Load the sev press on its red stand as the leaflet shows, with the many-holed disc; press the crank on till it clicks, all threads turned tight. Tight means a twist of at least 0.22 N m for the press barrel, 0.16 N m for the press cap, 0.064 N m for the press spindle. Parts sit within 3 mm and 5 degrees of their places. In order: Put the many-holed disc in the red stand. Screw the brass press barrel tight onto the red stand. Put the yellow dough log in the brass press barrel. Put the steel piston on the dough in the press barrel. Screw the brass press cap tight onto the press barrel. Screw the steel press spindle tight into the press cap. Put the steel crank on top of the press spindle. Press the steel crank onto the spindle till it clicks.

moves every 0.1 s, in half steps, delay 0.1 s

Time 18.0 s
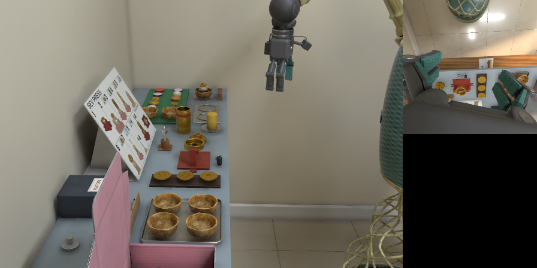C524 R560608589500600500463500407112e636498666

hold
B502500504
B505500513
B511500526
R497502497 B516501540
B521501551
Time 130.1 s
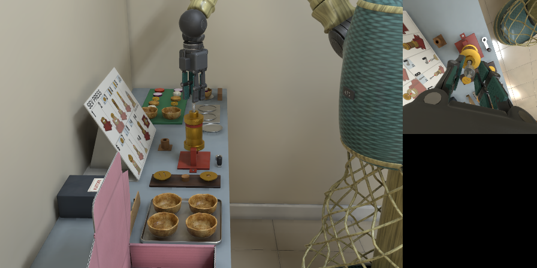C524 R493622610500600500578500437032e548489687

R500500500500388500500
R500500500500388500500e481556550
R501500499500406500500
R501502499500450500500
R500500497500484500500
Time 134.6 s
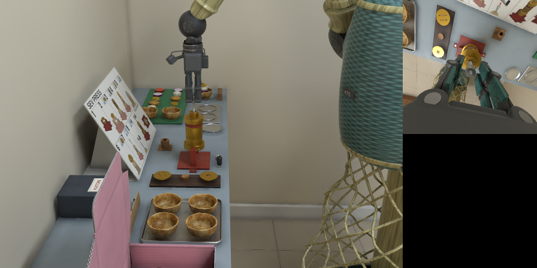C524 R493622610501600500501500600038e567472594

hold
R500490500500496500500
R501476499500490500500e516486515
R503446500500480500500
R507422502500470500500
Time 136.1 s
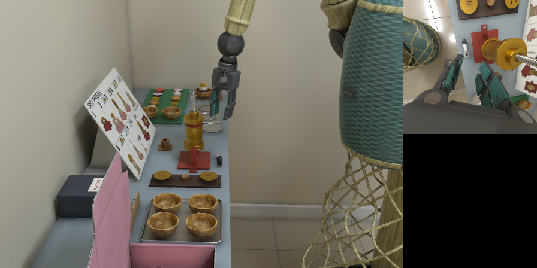C524 R516642613488599498409490540038e562468620

R493600498507450502500
R494580500504460502500
R496554498504472502500
R499532501501484501500
R500514500500492500500
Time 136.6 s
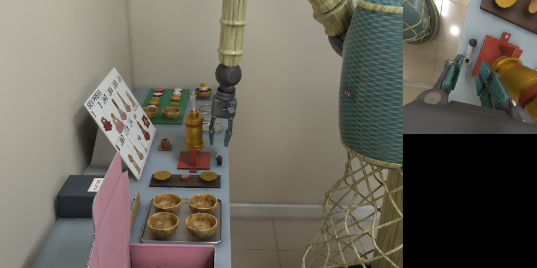C524 R515664613488599498401489502038e538486615

R500504500500498500500
hold
hold
hold
hold
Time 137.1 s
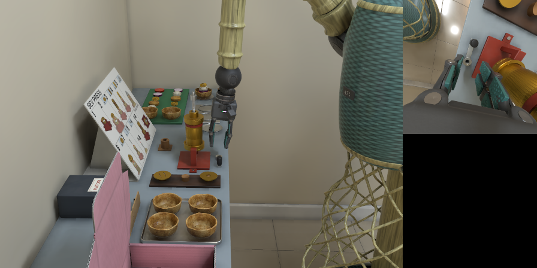C524 R515665613488599498401488500038e536488615

R501508499
R501520499
R500536500e474532478
R500544500e467540476
R501540499e469538482
R501532499e475532488
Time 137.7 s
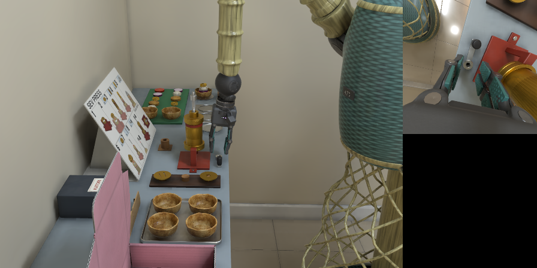C524 R515672613489599498401489500038e531495612

R500522500e485522492
R500512500e490514495
R500504500e496506498
Re499502499
hold
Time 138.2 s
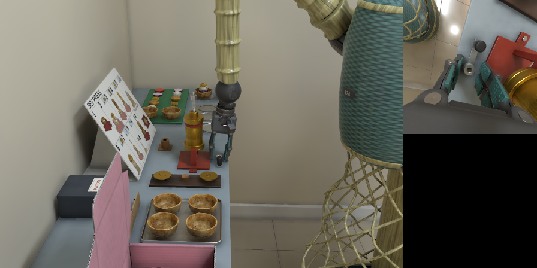C524 R515677613488599498401488500038e527500610

hold
R500500500500500500474
hold
hold
hold
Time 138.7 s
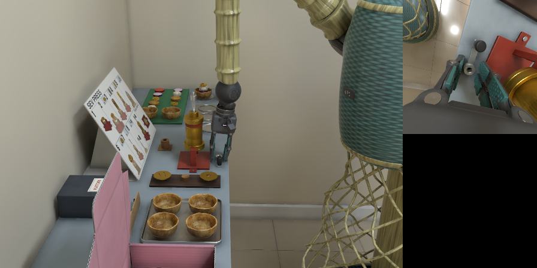C524 R515677613488599498401488500024e527500610

R501498499
R501488499
R501474499500498500500
R503448500501486501500
R506426500504468502500
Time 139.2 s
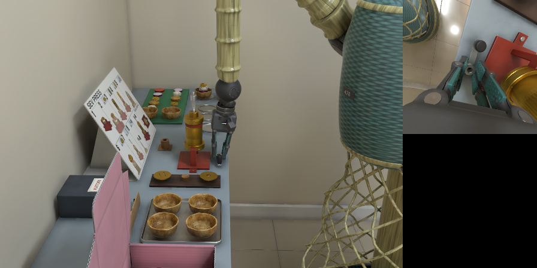C524 R515675613488599498401488499021e529497611

R508406500508438500500
R508396500511414500500
R506392500513398502500
R500392500513392502500
R493396501514392500500e579440643
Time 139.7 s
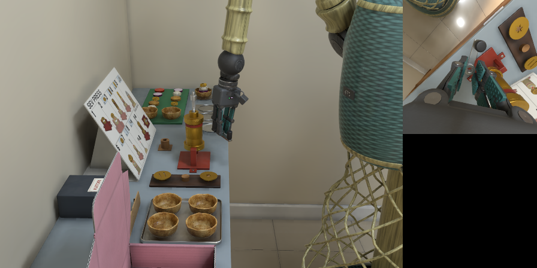C524 R517650613488599498420489441021e550476620

R489400500514396500500
R479406498511400500500
R473412495511406500500
R466418493510408499500
R463428493509414495500e491552654
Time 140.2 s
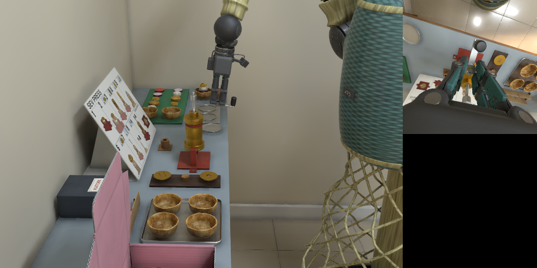C524 R513624612488599498503499400021e567467662

R459434494509418492500e476564629
R449444493509416489500e461568599
R442454488506410486500e445574573
R441472487505406487500e436574552
R451506491502404493500e436572538
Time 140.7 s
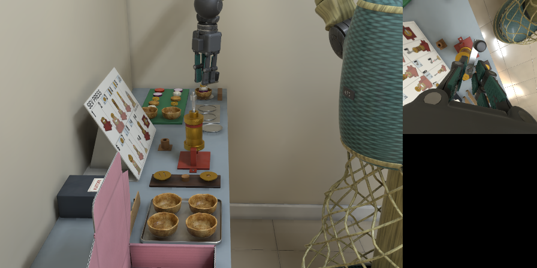C524 R501606611497600500575502433021e561483693

R468534495500410497500e444566528
R486536497500432500500e461548520
R497524497500458500500e480528513
Re493512507
R503502497500496500500
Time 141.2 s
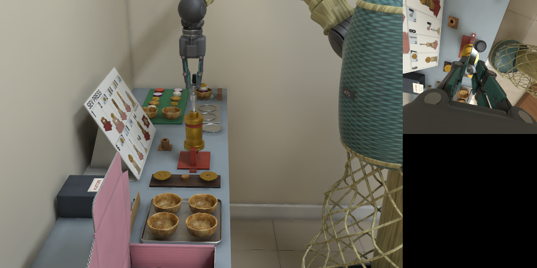C524 R493611610500600500600500494021e549497700

hold
hold
R500500500
hold
hold
hold
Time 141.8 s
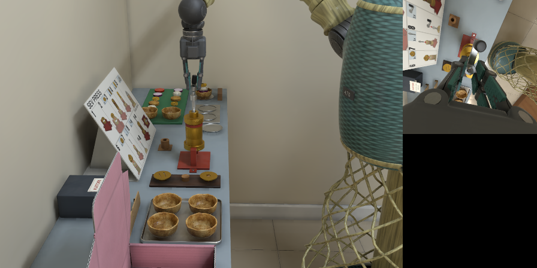C524 R493612610500600500600500499021e549498701

R500502497
R500506497500502500500
R501510499
R501512499
R500514500
R500512500
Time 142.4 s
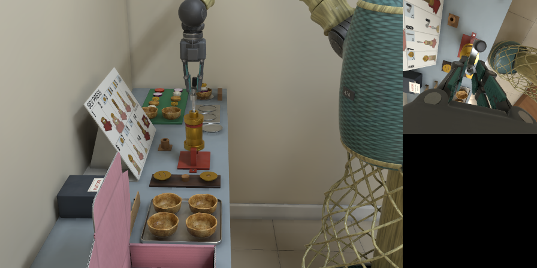C524 R493614610501600500600499498021e548498700

R501510499
R501512499
R501516499
R501518499
R503524500
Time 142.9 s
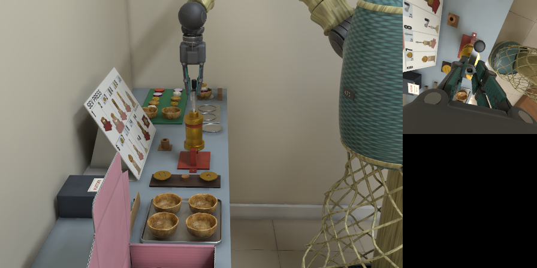C524 R493616610500600500600500498021e547498699

R503528500500500500500
R503528500
hold
hold
hold
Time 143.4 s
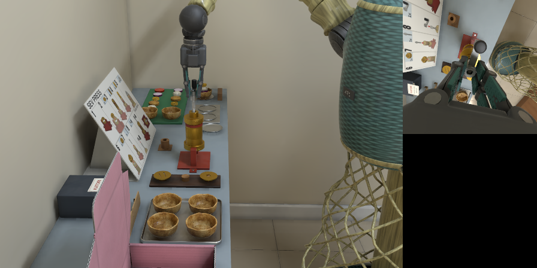C524 R493618610499600500600501498021e546499698

R501510499
R501508499
R501504499
R501500499e497506506
R501498499
R501496499
hold
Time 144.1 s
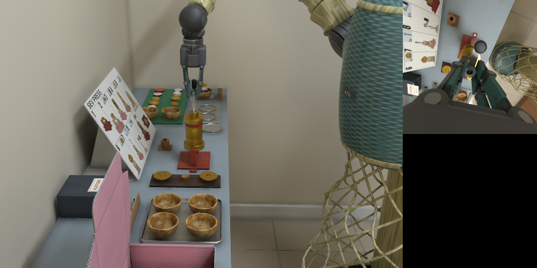C524 R493618610500600500600500498020e546499699

R501496499
hold
hold
hold
R501492499
R501486499
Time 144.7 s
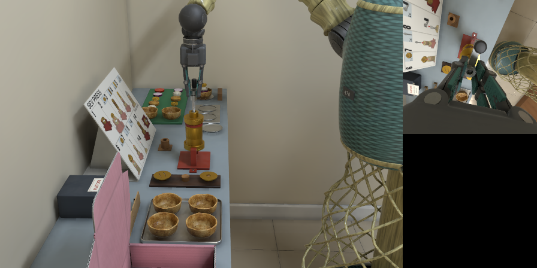C524 R493617610500600500600500498020e546499699

R501484499
R501486499
R499498499
R499508499
R500514500
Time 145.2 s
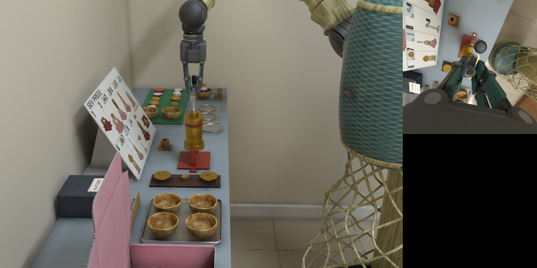C524 R493615610500600500600500498020e547498699

R501512499
R501512499
R501510499
hold
hold
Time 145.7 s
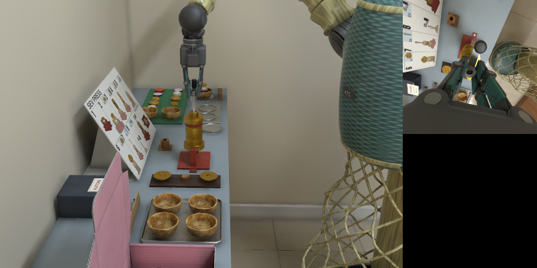C524 R493618610500600500600500498020e546499698

hold
R501502499500500500512
hold
R500500500
hold
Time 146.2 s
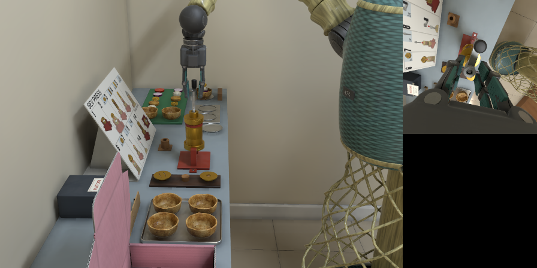C524 R493618609499600500600501498032e546499698

R500492500
R501480499
R501474499
R501476499e507500510
R500482497e504502507
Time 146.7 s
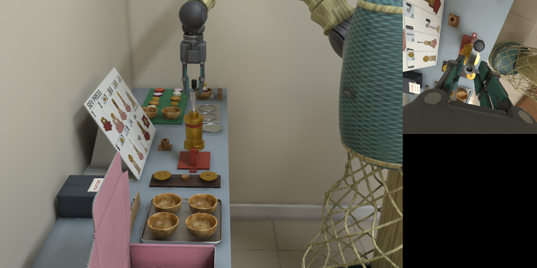C524 R493614610499600500600501498032e548498699

R499492499
hold
hold
hold
hold
R500500500500500500480
